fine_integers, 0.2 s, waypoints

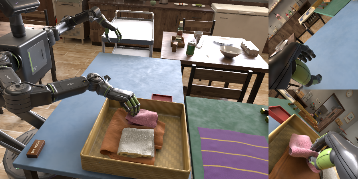R 661 -239 80, 47 -16 -87, 87 -4 49, 7, tips 13 38 123, 21 59 125, 4 60 125, -13 55 122, -28 57 109. L 433 396 180, 20 -2 -98, -97 13 -20, 51, tips 15 -14 124, 21 -79 125, 4 -80 125, -13 -81 121, -28 -83 109. Base. Camera 741 -1005 667, -9 85 -52, 99 13 5
66119,-23928,8028,19577,18034,3450,665,1298,3786,12315,2126,5861,12493,423,6043,12542,-1293,5489,12196,-2758,5660,10931,43251,39636,17950,-19693,22579,-2196,5081,1463,-1385,12429,2137,-7948,12498,371,-7985,12530,-1258,-8082,12139,-2784,-8297,10942,0,0,0

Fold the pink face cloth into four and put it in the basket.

65831,-23975,7912,19697,18164,3290,1182,1498,3186,12415,2126,6261,12493,423,6243,12542,-1293,6289,12197,-2758,6360,10931,43256,39654,17943,-19692,22580,-2201,5096,1477,-1431,12429,2131,-7893,12501,380,-7823,12525,-1254,-8101,12141,-2771,-8224,10938,0,-28,-3
